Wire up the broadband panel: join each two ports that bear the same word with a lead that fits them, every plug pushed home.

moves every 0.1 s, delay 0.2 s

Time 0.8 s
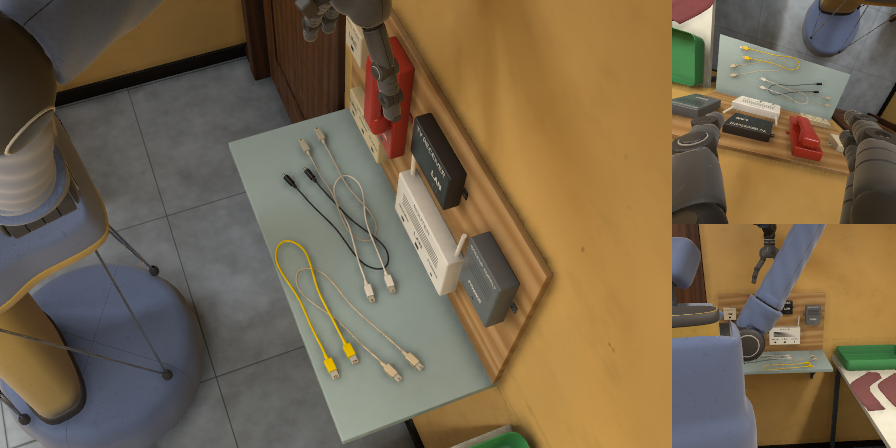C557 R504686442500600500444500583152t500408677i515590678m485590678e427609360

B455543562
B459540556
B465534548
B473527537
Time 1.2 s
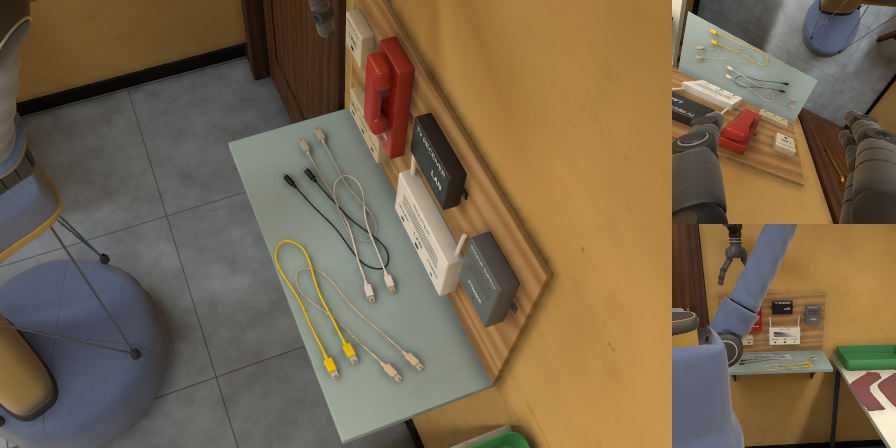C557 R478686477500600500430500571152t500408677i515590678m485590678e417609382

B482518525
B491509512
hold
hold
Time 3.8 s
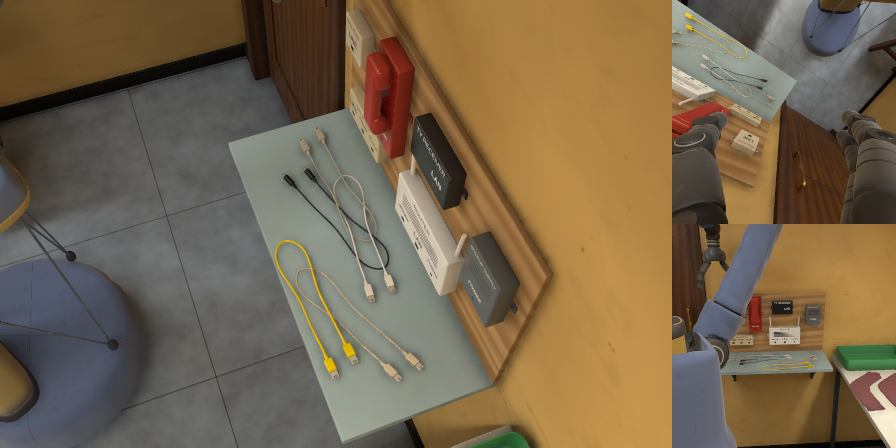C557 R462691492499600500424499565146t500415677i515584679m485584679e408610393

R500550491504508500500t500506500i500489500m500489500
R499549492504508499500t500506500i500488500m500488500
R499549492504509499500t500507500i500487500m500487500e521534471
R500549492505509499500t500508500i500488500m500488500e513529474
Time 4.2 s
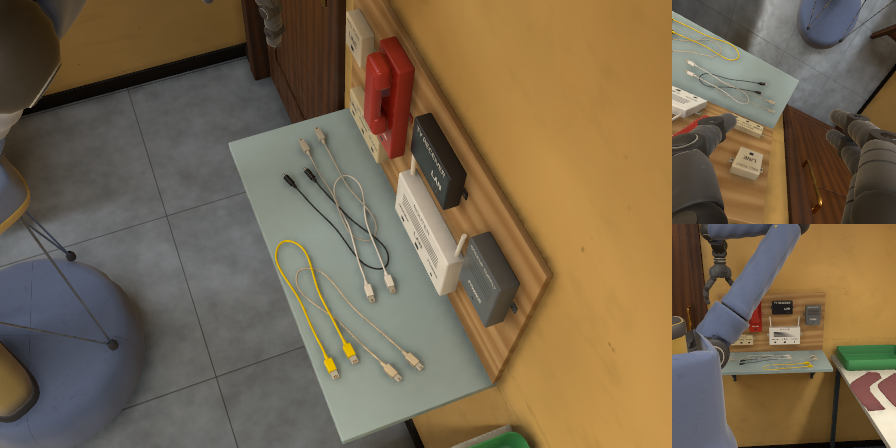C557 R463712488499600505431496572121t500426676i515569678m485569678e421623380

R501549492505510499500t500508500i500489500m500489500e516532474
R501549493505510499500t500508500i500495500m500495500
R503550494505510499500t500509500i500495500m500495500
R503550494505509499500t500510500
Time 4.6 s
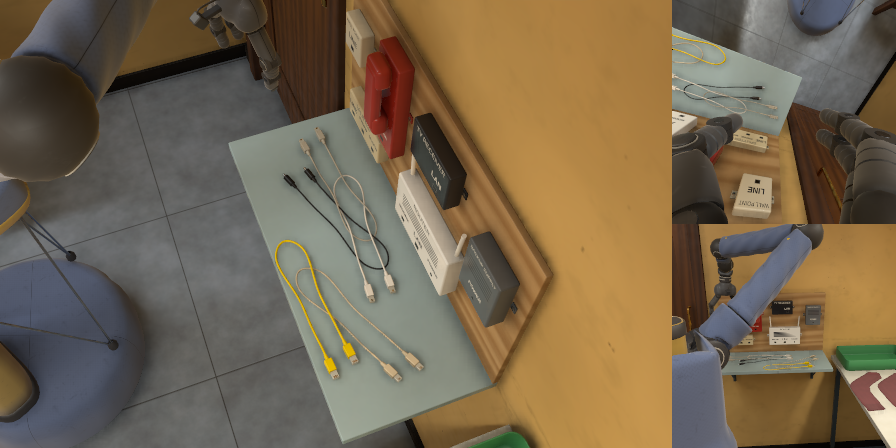C557 R463733485501599511441492580098t500434677i515555678m485555678e428636370

R503549495505509498500t500501500
R503549496504509498500t500510499i500489499m500489499
R505549496503508498500t500504500i500499500m500499500
R507549497503507498500t500510500i500495500m500495500
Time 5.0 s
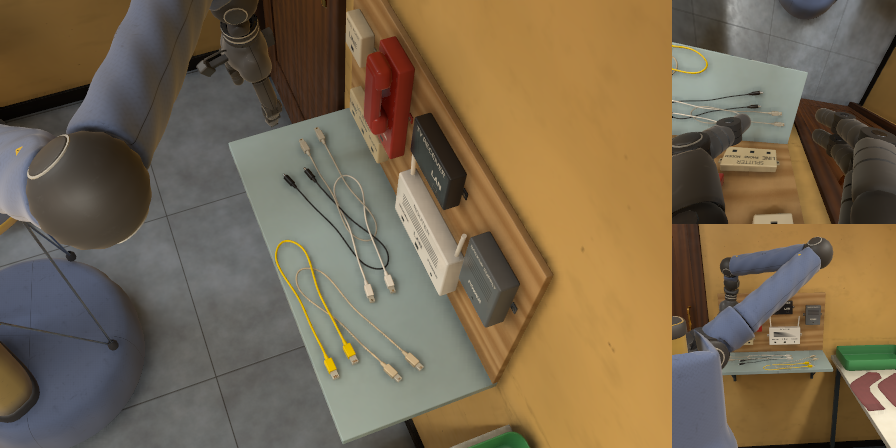C557 R465755483504598517453487587084t500444677i515551678m485551678e438653362

R509547499503506498500t500499500i500505500m500505500
R509536500502505498500i500504500m500504500
R509524501501503499500t500497500
R506512502501502499500
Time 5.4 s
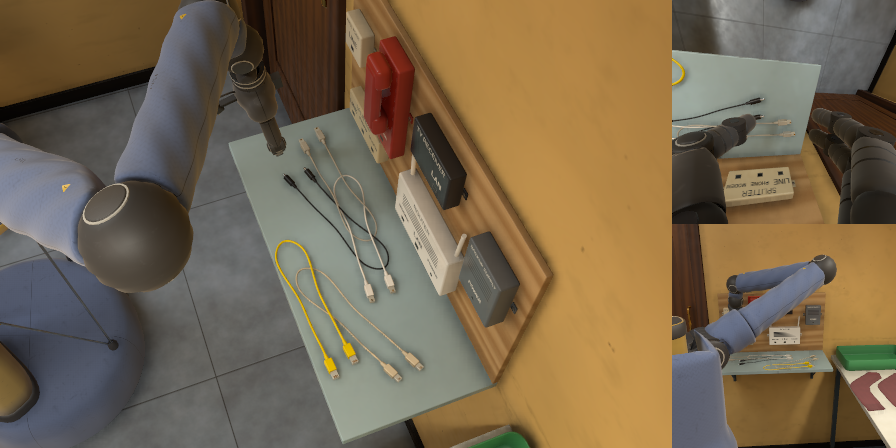C557 R468776482508597521462483591072t500451677i515546678m485546678e447669359

R503505502
R501500501
hold
hold
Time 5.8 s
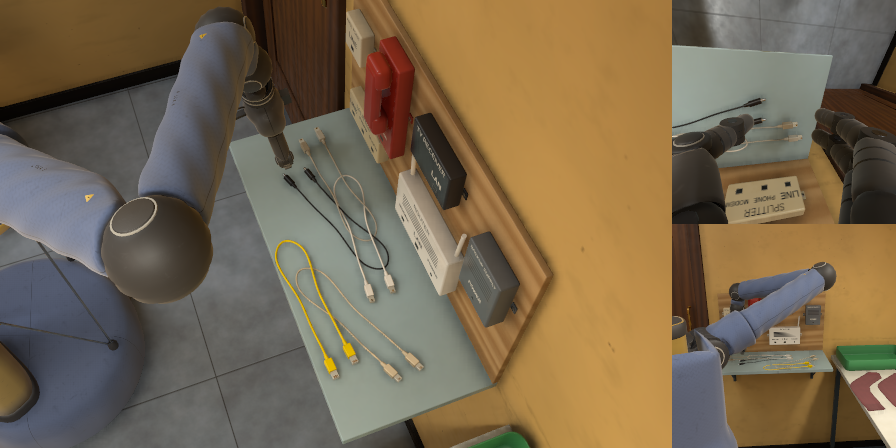C557 R472784483510597522465482592079t500448676i515550678m485550678e450674359

hold
hold
R498498500
R497497500
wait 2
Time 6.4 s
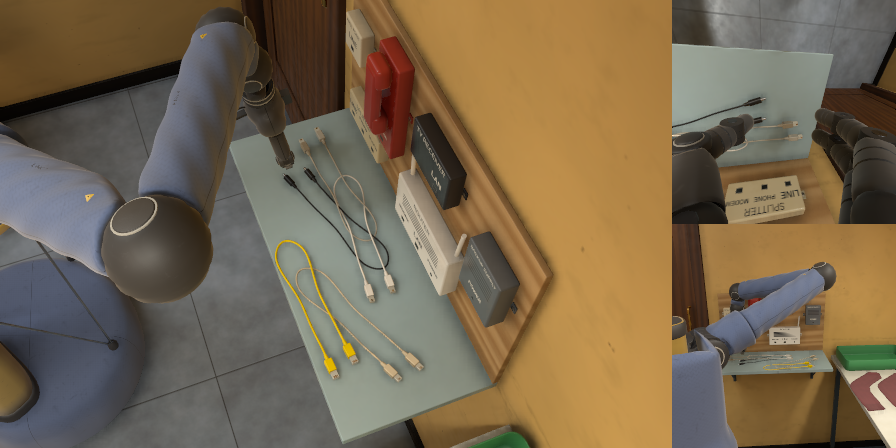C557 R472783483510597522465482592079t500448676i515550678m485550678e450674359

hold
R502508502
R506517505
R509523506
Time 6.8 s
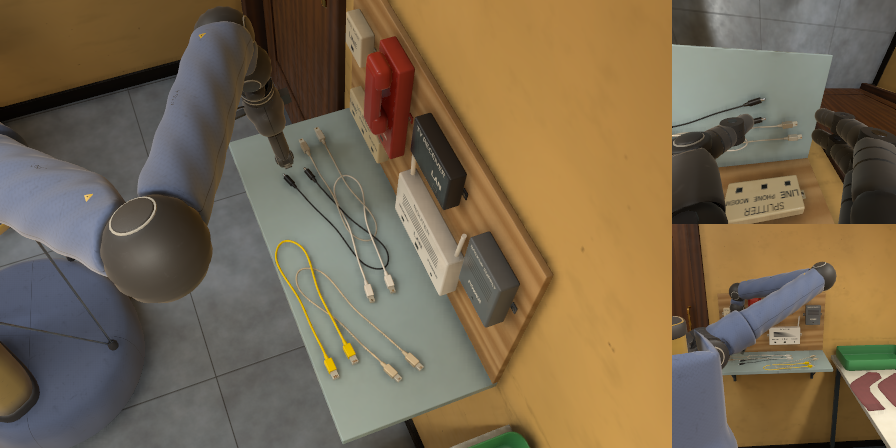C557 R472783483510597522465483592079t500448676i515550678m485550678e450674359

R508522506
R506520504
R503517502
R501513501500500499500
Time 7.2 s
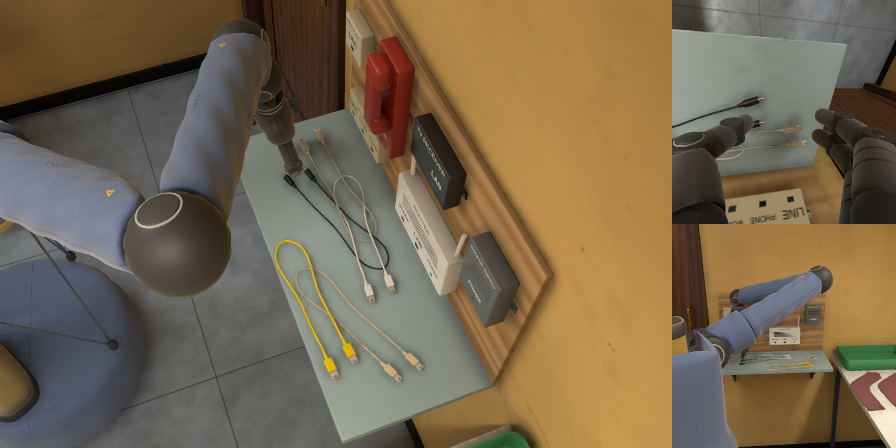C557 R476793485510597522465483592079t500448676i515550678m485550678e455678363

R499509500
R499505500
R498502500
R495500499
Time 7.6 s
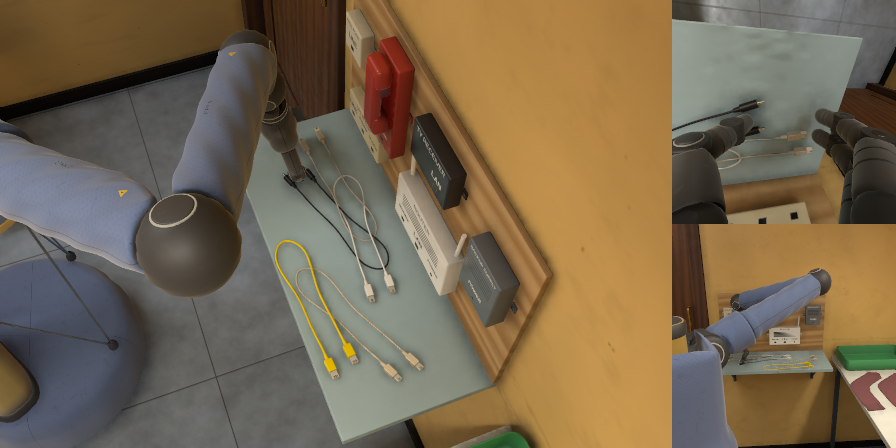C557 R476799485510597522465483592079t500448676i515550678m485550678e457681364

R491499497
R485499495e496504491
R479499493
R475499491
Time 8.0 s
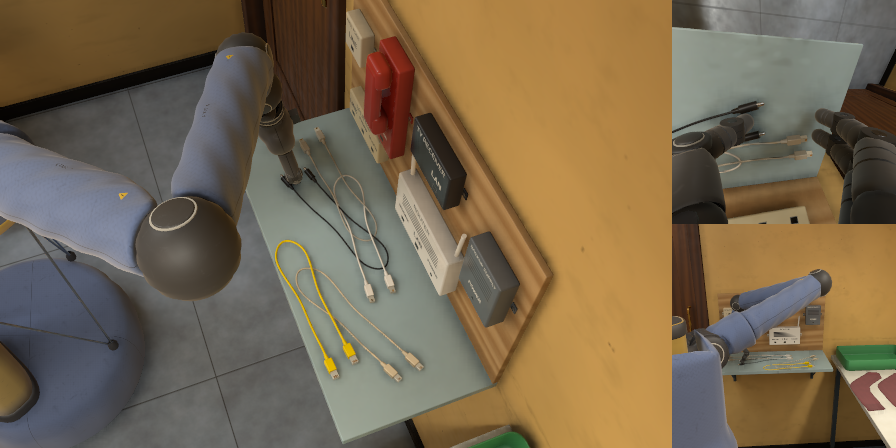C557 R474799484510597522465483592079t500448676i515550678m485550678e457682363

R476499492
R484498495
R491496498
R498491500
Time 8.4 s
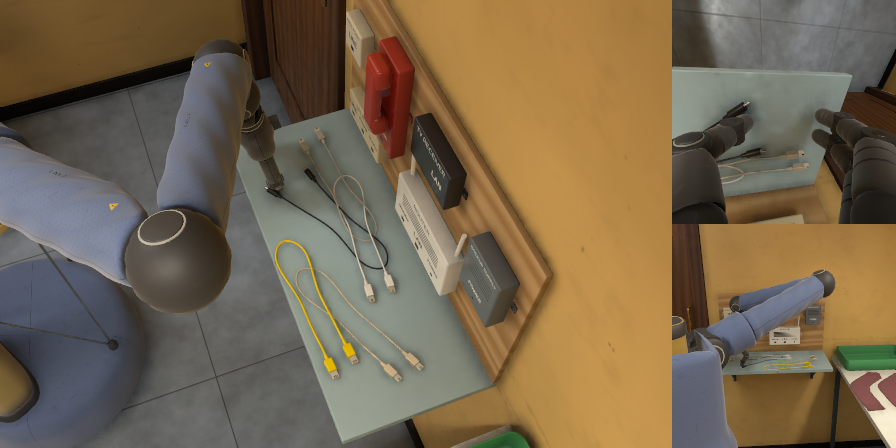C557 R466799481511597522465483592079t500448676i515550678m485550678e454682360

R501485501
R503480502
R503480503
R508488510e505504505
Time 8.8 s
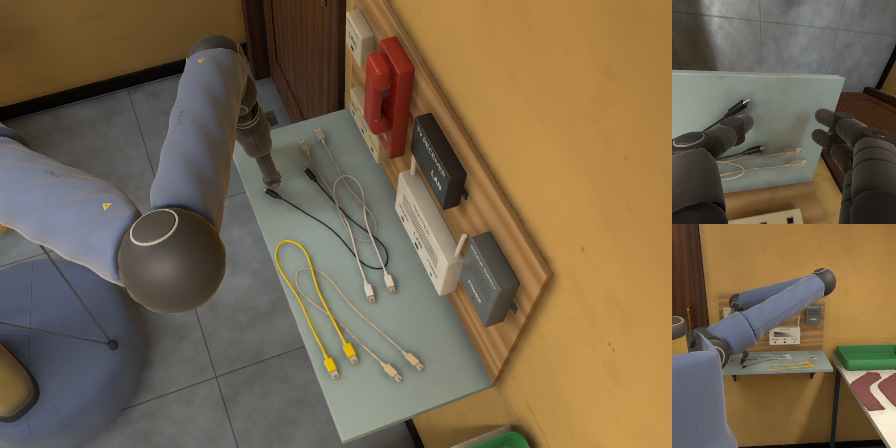C557 R465795481510597522465483592079t500448677i515550678m485550678e453680359

R512496518e511500516
R515501523e509479527
R518499527e505461537
R519499530e507469538
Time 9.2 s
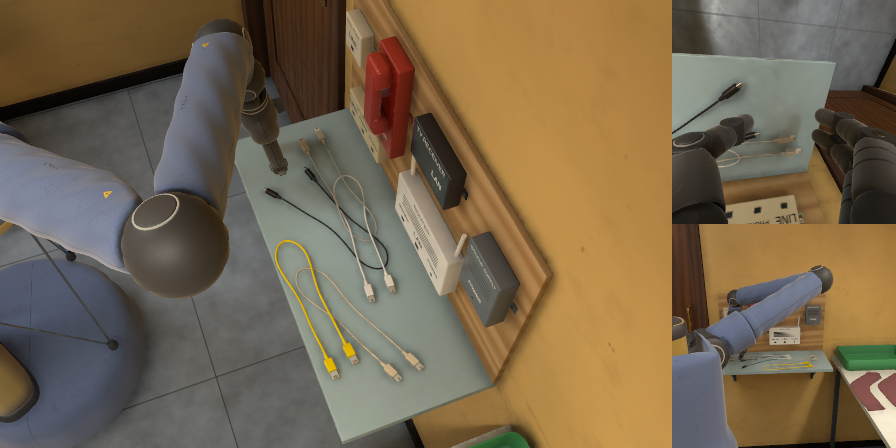C557 R469792486510597522465483592079t500448677i515550678m485550678e454678363

R522500533e511483537
R525500535
R522503530
R513510517
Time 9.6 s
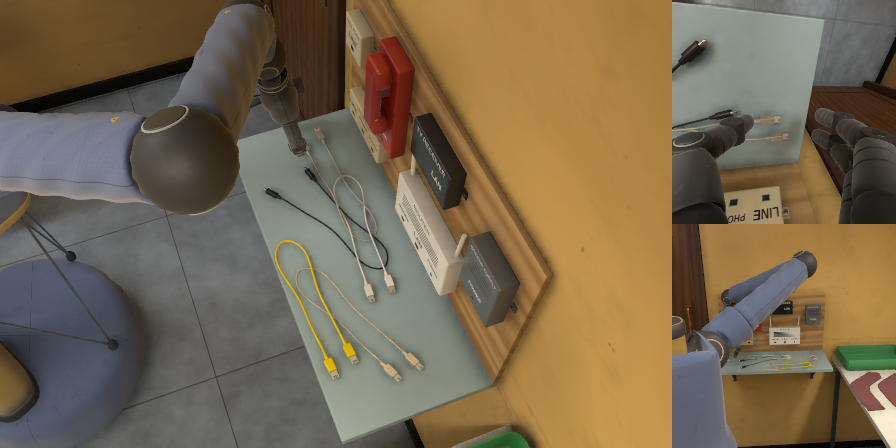C557 R478793499510597521465484592079t500448677i515550678m485550678e457663380

R505513505
R501511500
R499507499
R498504500
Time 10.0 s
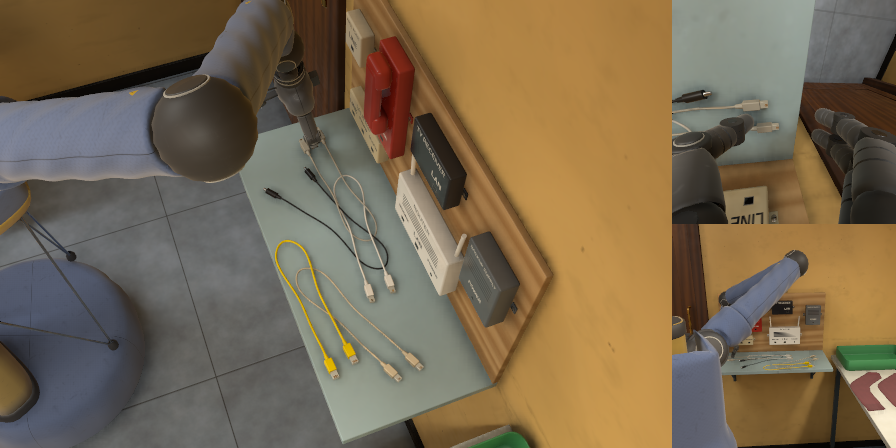C557 R484797505510597521465483592079t500448677i515550678m485550678e462662391

R497501500
R494500498
R490499496
R485498494
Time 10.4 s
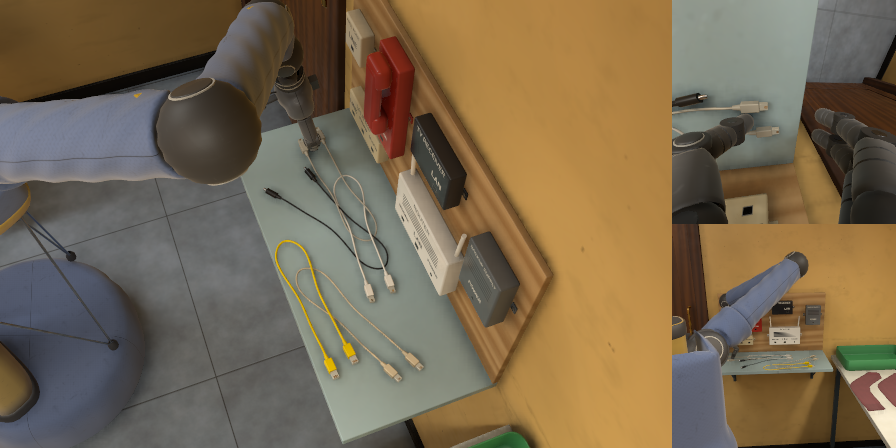C557 R483799505510597522465483592079t500448677i515550678m485550678e463663391

R482498494
R481499494
R481499494
R481499493
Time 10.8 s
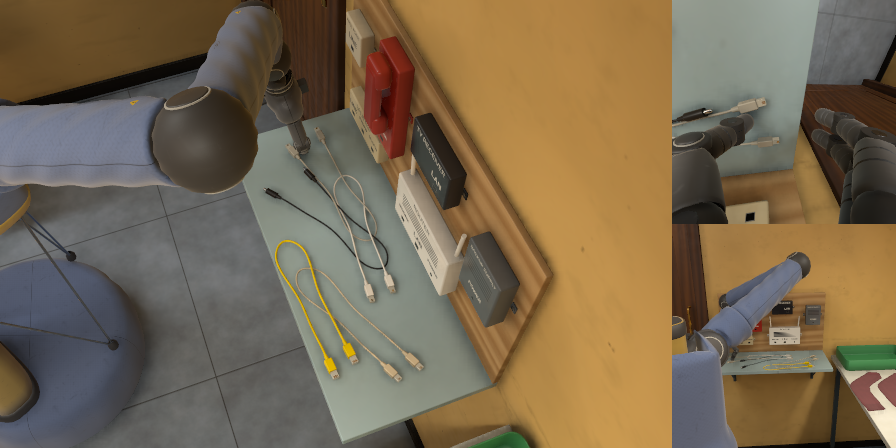C557 R478799503511597522465483592079t500448677i515550678m485550678e462664389

R483498494
R489497496
R495494499
R500488501
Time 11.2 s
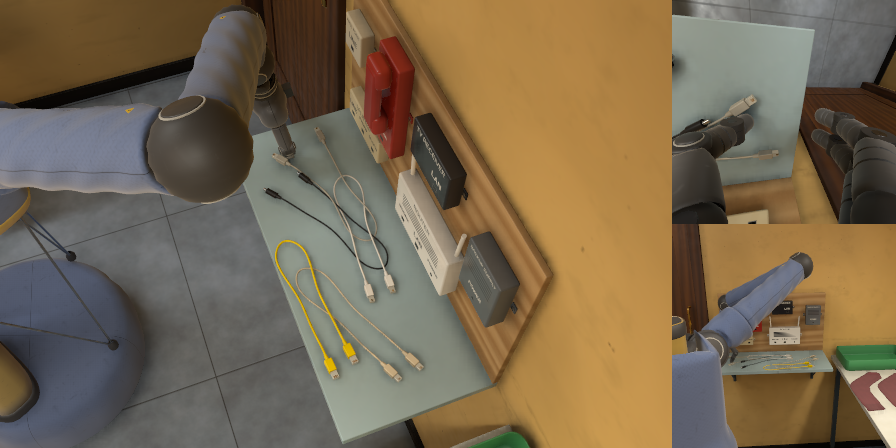C557 R471799500511597522465483592079t500448677i515550678m485550678e461664386

R503483502
R503480501
R510484506
R525492517
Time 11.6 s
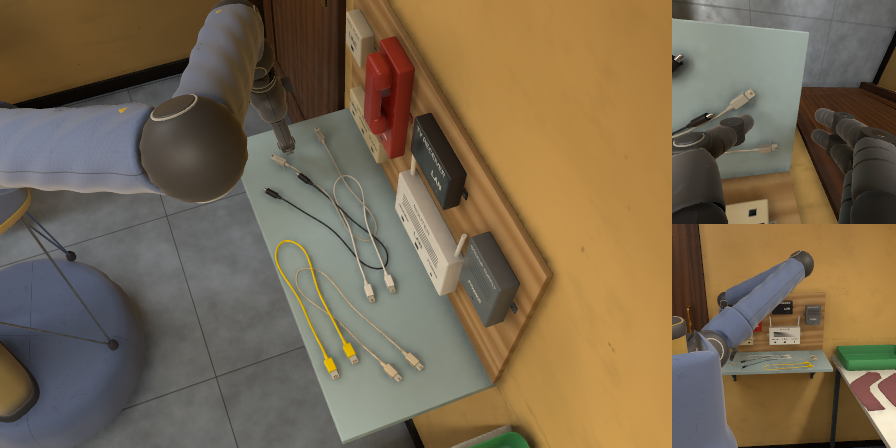C557 R471795500510597522465483592079t500448677i515550678m485550678e459663384

R538500526
R544503529
R537505523
R521510512
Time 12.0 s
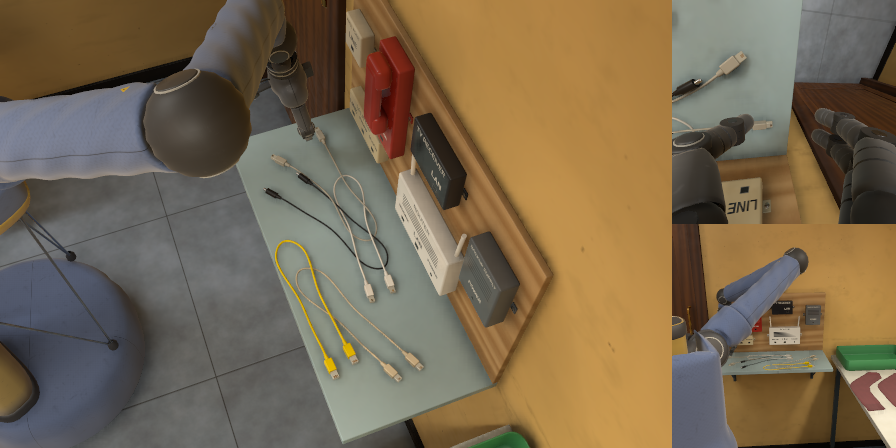C557 R481792507510597522465483592079t500448677i515550678m485550678e460660391

R507512503
R500511500
R499508499
R498504500
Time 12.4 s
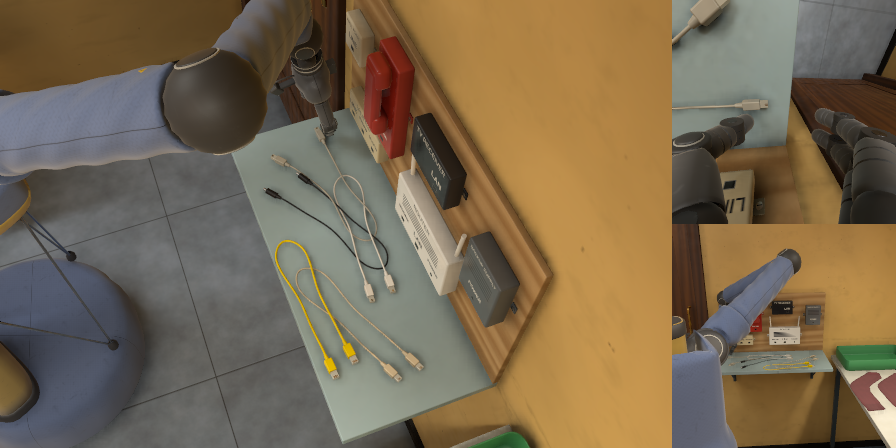C557 R492797513510597521465483592079t500448677i515550678m485550678e464660400

R497501500
R494499499
R493499498
hold
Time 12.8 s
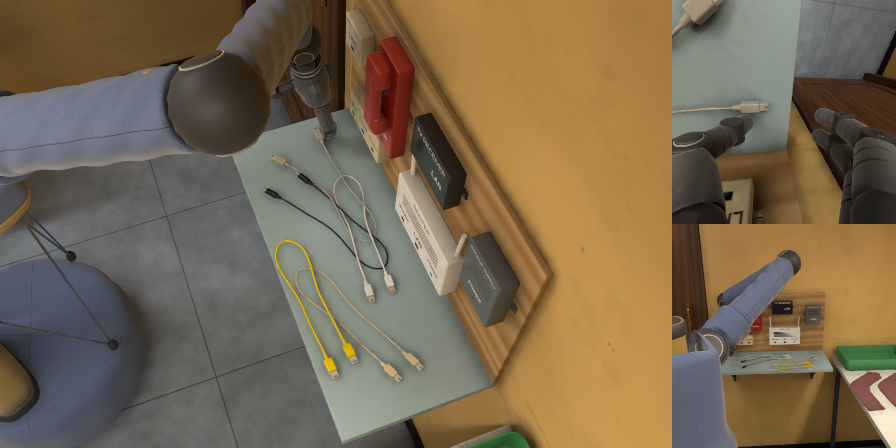C557 R491799513510597522465483592079t500448677i515550678m485550678e465662400

hold
hold
R492498497
R485498494
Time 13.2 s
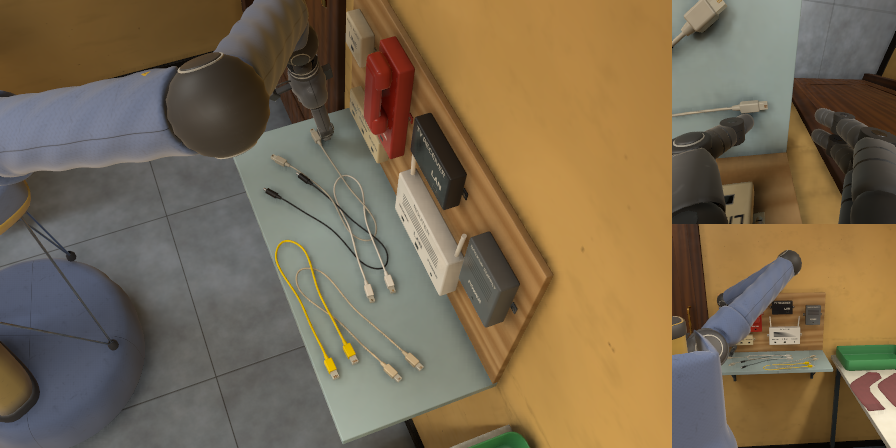C557 R490800512510597522465483592079t500448677i515550678m485550678e465662400

R481498493
R482498494
R487498496
R493496498
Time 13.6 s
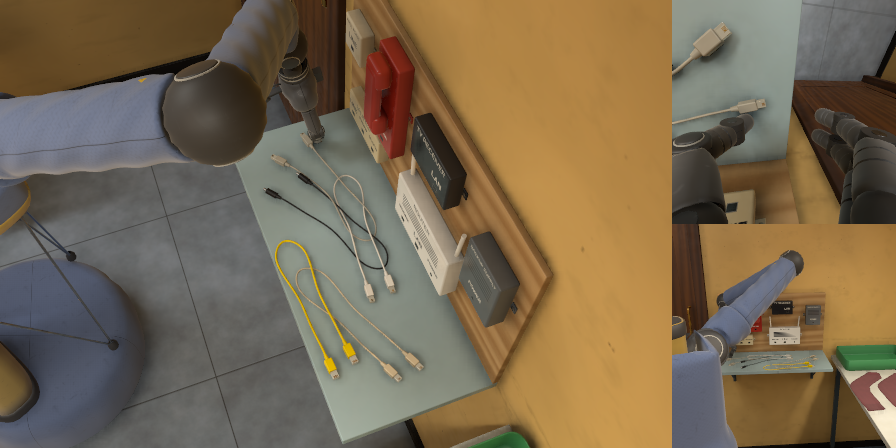C557 R484799510511597522465483592079t500448677i515550678m485550678e464662397

R499491500
R502485501
R502480501
R501480501
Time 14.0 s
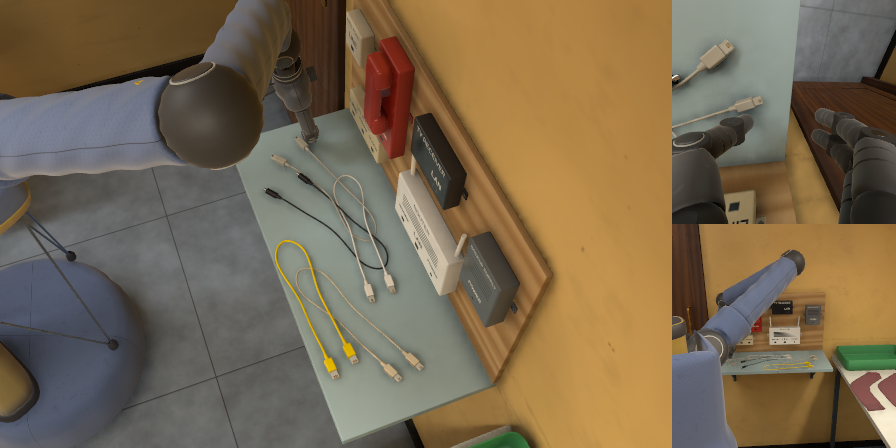C557 R483797509511597522465483592079t500448677i515550678m485550678e463661395

R501487501
hold
hold
hold
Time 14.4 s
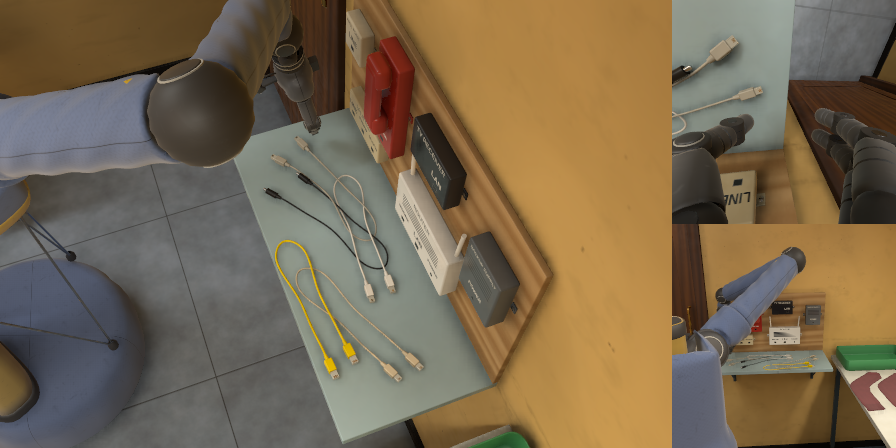C557 R484791510510597522465483592079t500448677i515550678m485550678e461659394

R498498500
hold
R498498499500499500500t500504499i500496499m500496499
R497497497500494500500t500510491i500488488m500488488
R495495494499487500500t500512487i500488487m500488487
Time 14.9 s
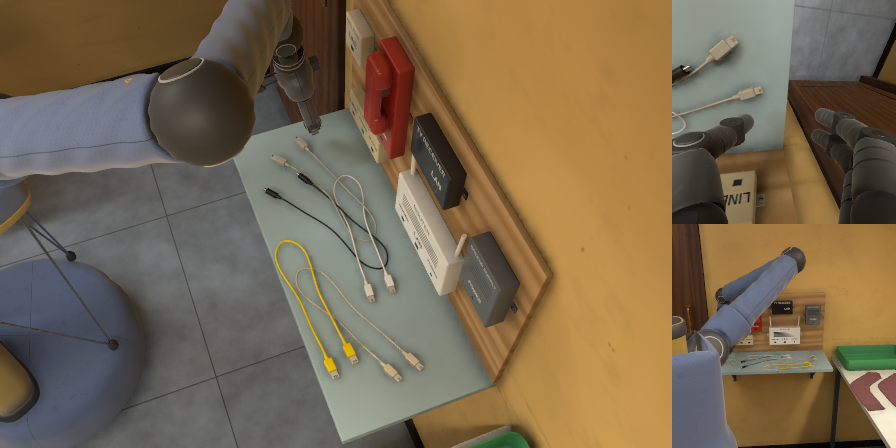C557 R484791510510597522465483592079t500448677i515550678m485550678e461659394

R493493492498480499500t500513484i500488485m500488485
R493493491497475499500t500510490i500489492m500489492
R494492492498473499500i500489496m500489496
R495493492498473499500i500491499m500491499
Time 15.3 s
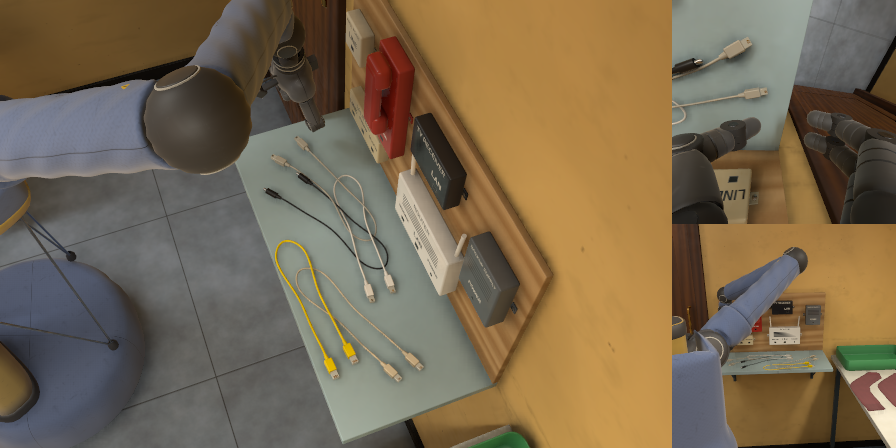C557 R482790508507597522449484585052t500462664i515536665m485536665e460659391

R496494492497473499500t500502499e496492501
R497493492497472498500t500504500i500495500m500495500e495489504
R497493493498472498500t500506501e495490504
R497494492498473498500t500506501
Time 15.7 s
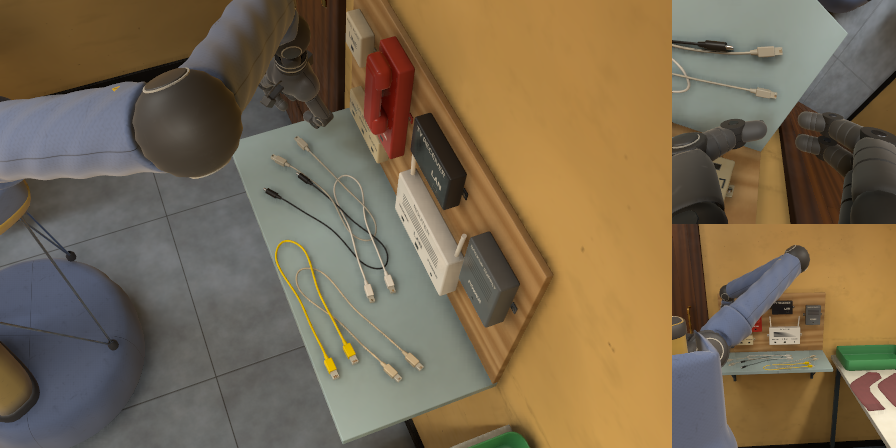C557 R480788504500598521420487559034t500468658i515525660m485525660e458656390

R498494492498473498500t500505500
R499494493498473498500t500500499i500499499m500499499
R500495493499473498500t500502498i500497498m500497498
R501496493499472497500t500502500i500500499m500500499
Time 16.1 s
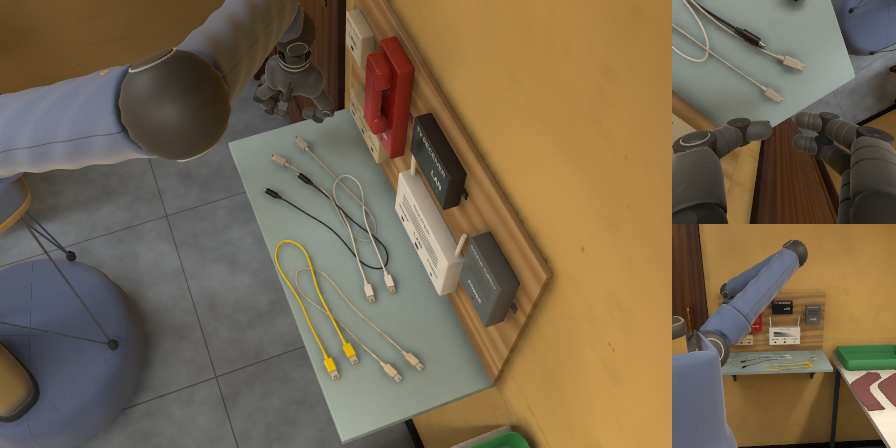C557 R480786501496598517404491528025t500474659i515522661m485522661e455651391

R502498492499472497500i500501500m500501500
R503500492499473497500
R503503494500473497500i500501501m500501501
R503506495500473498500
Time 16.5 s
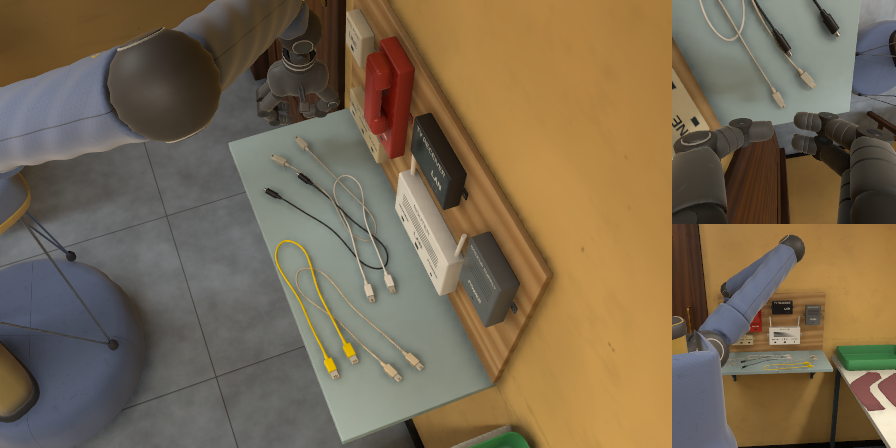C557 R481785498492599513402495483021t500477658i515521659m485521659e453646394

R502508497500473498500
R502509498501473497500
R500509499501479497500
R499507499501485498500
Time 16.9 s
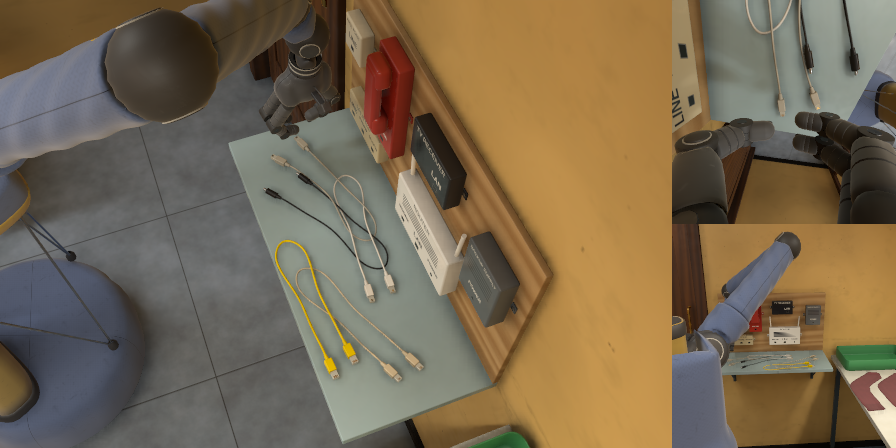C557 R482788496491599510416497446022t500477659i515522660m485522660e452644399

R499503500500491499500
R499501500
R498499501500499500500
R498499500
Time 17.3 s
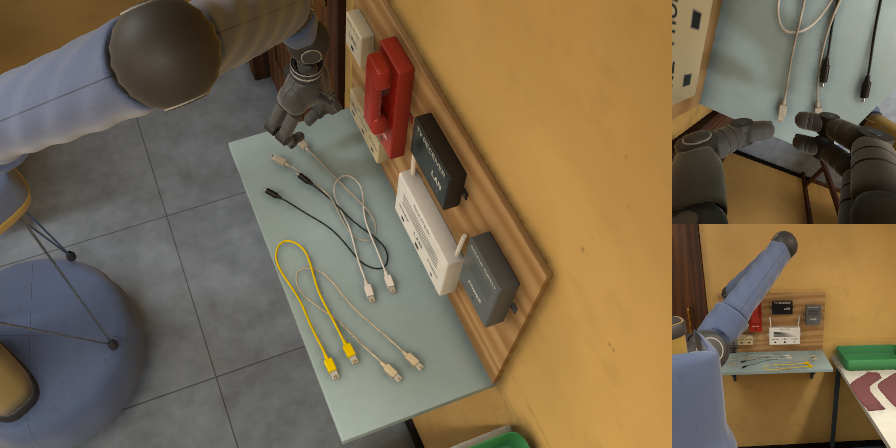C557 R483791495491599509431500428022t500477659i515522660m485522660e453643402

hold
hold
hold
R501506499
R502515498500501500500
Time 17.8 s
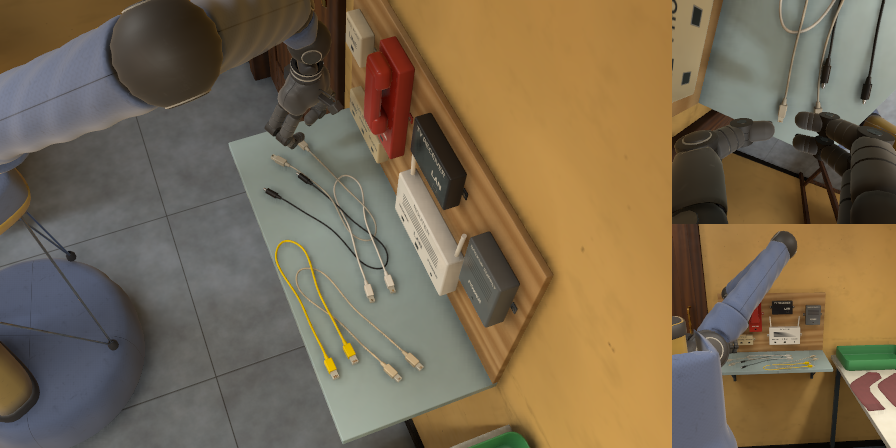C557 R483792495491599508432500427022t500477659i515522660m485522660e453643402

R503524498500502500500
R502526499500502499500
R500522499
R499516499
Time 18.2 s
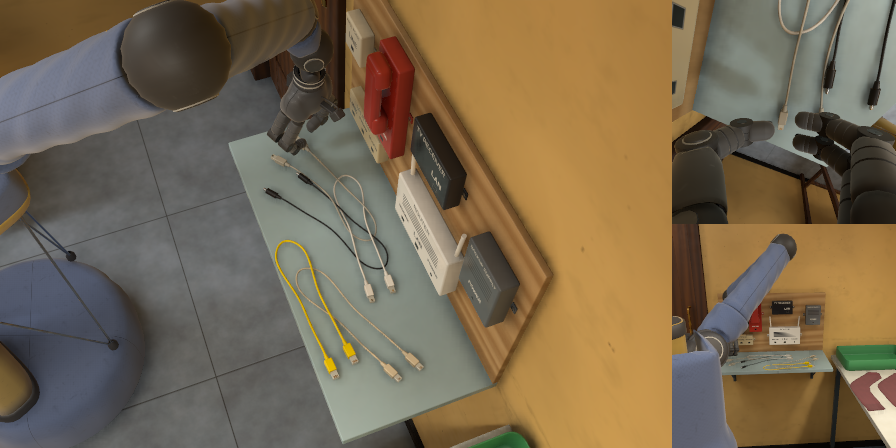C557 R484798495491599508431500428022t500477659i515522660m485522660e456646404

R498510500
R498507500
R499503500
R499502500e502502503
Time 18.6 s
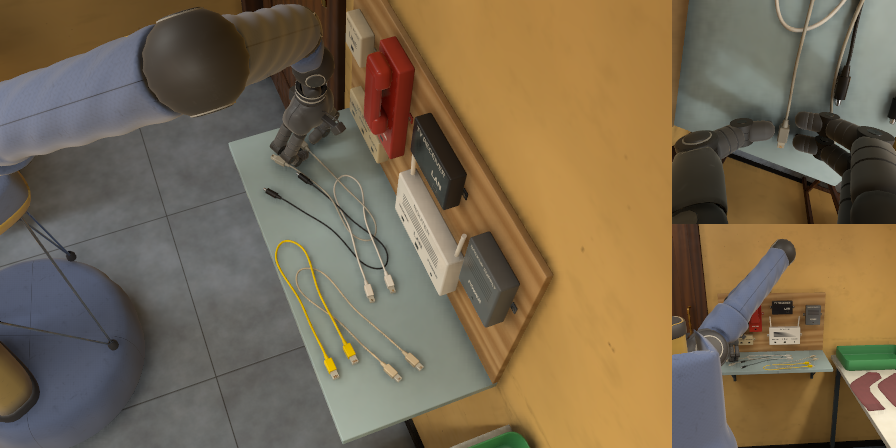C557 R484806494491599508430500428022t500477659i515522660m485522660e460651406

hold
hold
Ri500501502
Ri500501503
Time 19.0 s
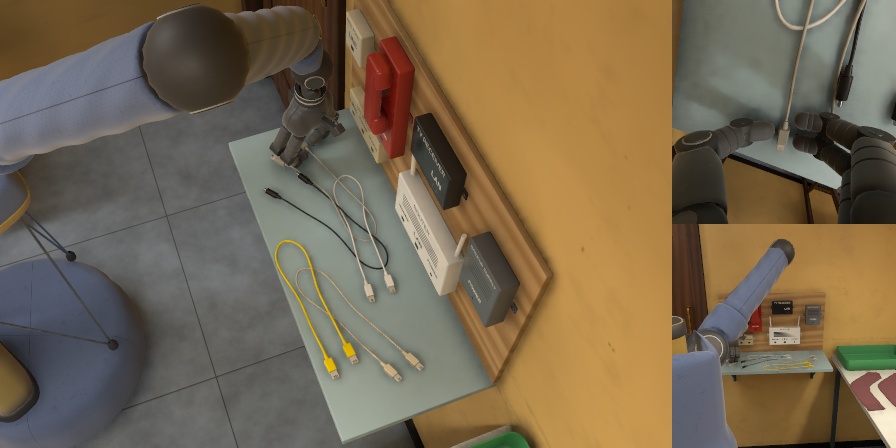C557 R484807494492599508430500428021t500477659i515521659m485522660e460650407

Rt500504500i500498502m500496500
R499500500t500505500i500497502m500495500
Rm500495500
Rt500503500i500497502m500495500
R499499501t500503500i500497502m500495500
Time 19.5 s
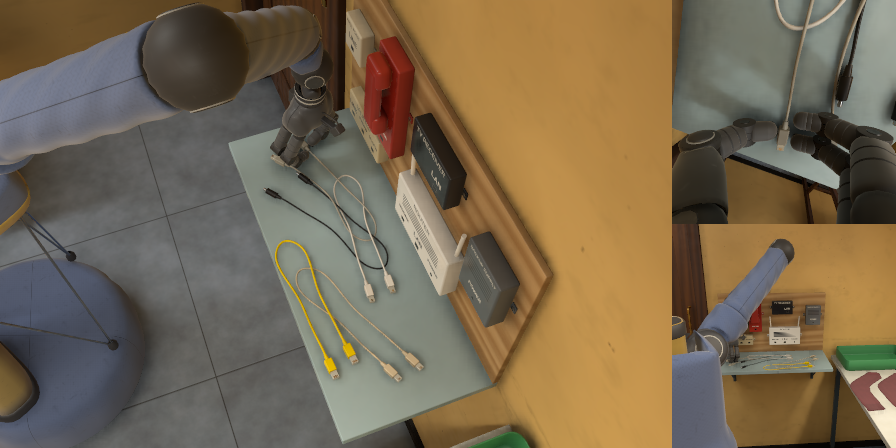C557 R484807494492599508430500429015t500481659i515519659m485518660e460650407

Rt500503500i500497502m500496500
Rt500500499i500496501m500499500
Ri500501501
Rt500506496i500496498m500493496
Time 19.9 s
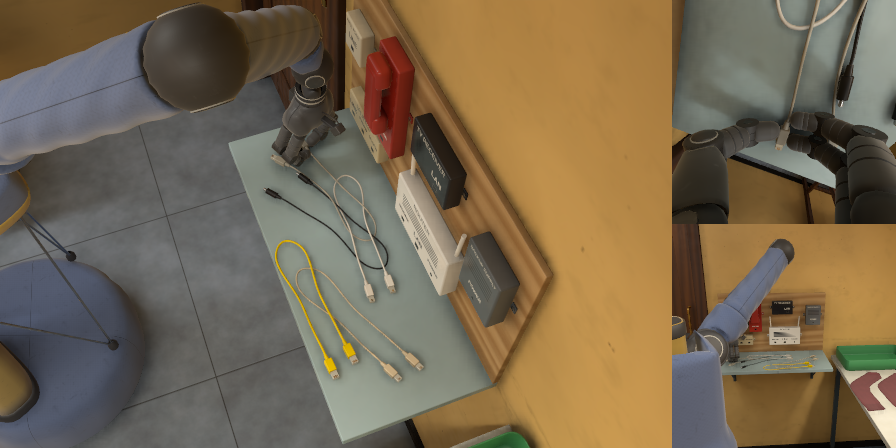C557 R485806495492599508430500429008t500484659i515516659m485514661e460650407

R499497500t500513493i500492496m500488494
R498494500t500516491i500489494m500486492
R498490500t500514492i500490496m500487494
R498487499t500511494i500493497m500489495
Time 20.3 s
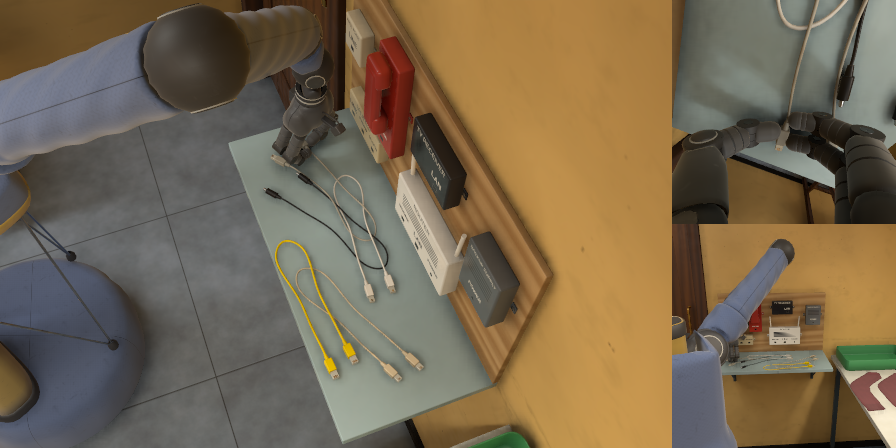C557 R485806495492599508430500428006t500485658i515513658m485513660e460650407

R499484500t500508496i500496499m500491496
R499483500i500497499m500492497
R499486500t500507497
R498490500t500506497i500497499m500493497
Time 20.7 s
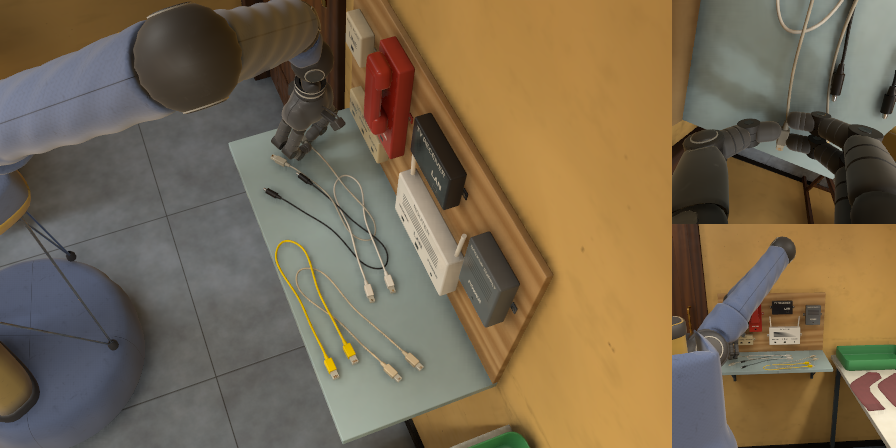C557 R485801495492599509430500428005t500485658i515513659m485513660e458648405

R499494500i500498499
Rt500505497m500494497
Rt500505498m500494498
Ri500498499
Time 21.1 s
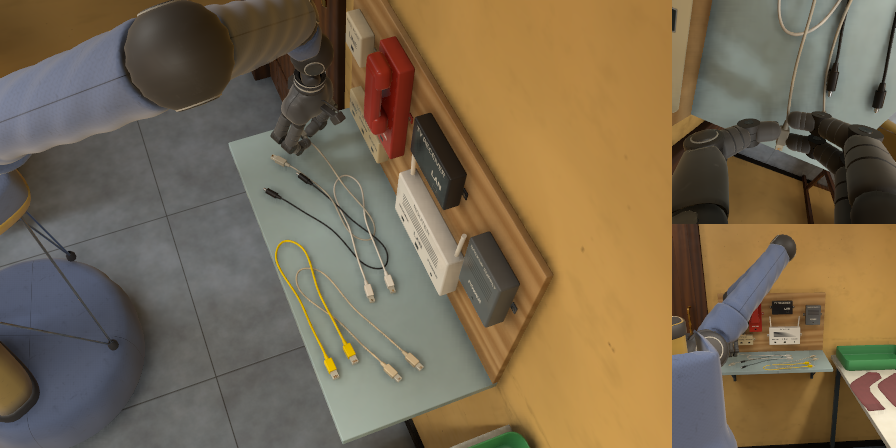C557 R484798495492599509430500428006t500485659i515513659m485513661e456646404

Rt500504498m500495498
hold
R498496500500503500500
R498491499500509500500
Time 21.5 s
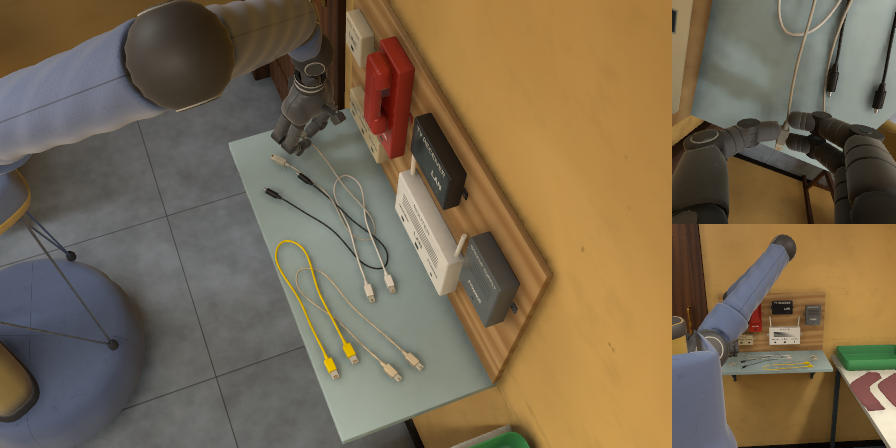C557 R484798495492599508430500428006t500485659i515513659m485513661e456646404

R496487499501517500500
R494485498501524501500
R493484497502529501500
R492486497502530500500
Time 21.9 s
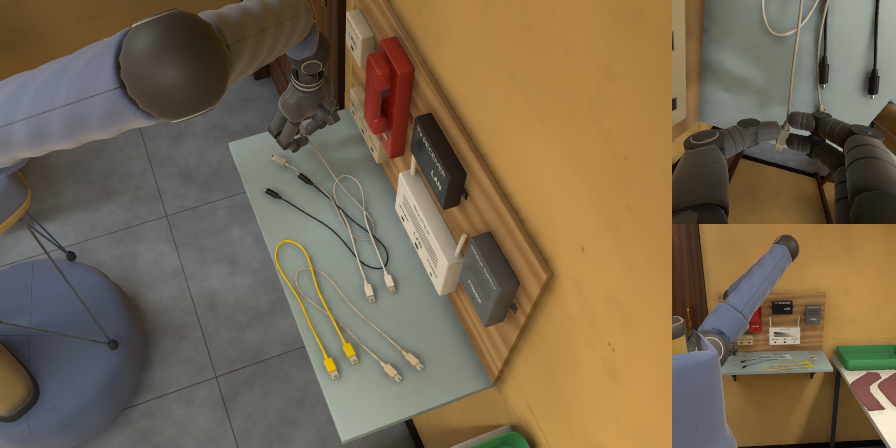C557 R484795494493599511419501442006t500485659i515513659m485513661e455646400

R491488497501530500500t500505497m500494497
R491489497501530500500
R495490499501530500500e497504486
R501492500501529500500e500504493
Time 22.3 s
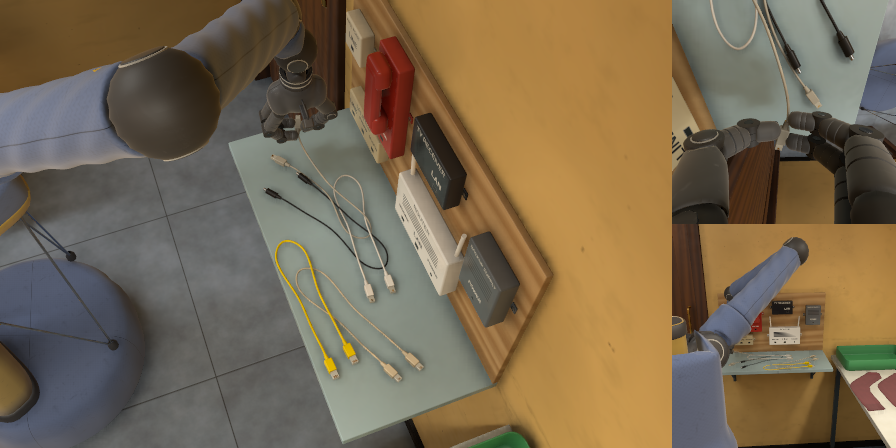C557 R481790493497599515403501476006t500485659i515513659m485513661e453649390

R506495503501529500500e503505498
R509498504502530500500e505506501
R510499504501530499500
R510499504501530499500
